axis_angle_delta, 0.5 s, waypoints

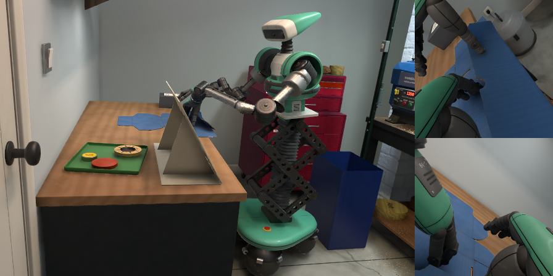R 538 -76 915, 47 -2 -88, 88 -5 47, 96, tips 15 -13 123, 21 104 125, 4 106 125, -13 107 122, -28 104 102. L 537 28 854, 15 -2 -99, -6 100 -2, 96, tips 14 12 123, 21 -106 124, 4 -109 125, -12 -107 122, -28 -104 102. Base. Camera 854 1798 1303, -22 -93 -28, -98 20 8

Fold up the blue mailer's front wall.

right position: -6.3 -4.0 0.2; rotation: -0.09 -0.91 0.41 5.9; gripper: 9.5; thumb: 0.1 0.8 0.2; index: 0.0 0.2 0.0; middle: 0.0 0.0 0.0; ring: 0.0 0.0 0.0; little: 0.0 0.0 0.0
left position: 0.0 0.1 -1.1; rotation: -0.37 0.92 -0.16 1.0; gripper: 9.0; thumb: 0.6 -0.8 0.2; index: 0.0 0.0 0.0; middle: 0.1 0.5 0.1
base: 0.0 0.0 0.0
